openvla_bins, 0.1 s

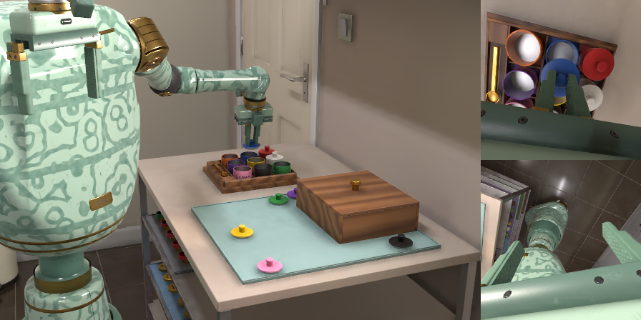R -252 -89 871, 0 95 32, -57 26 -78, 110. L 36 -61 1947, -6 85 52, 95 -12 29, 15. Base. Camera 670, -1 -95 -32

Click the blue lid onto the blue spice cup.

128 128 128 128 128 128 255 125 128 137 128 128 128 19 128 128 128
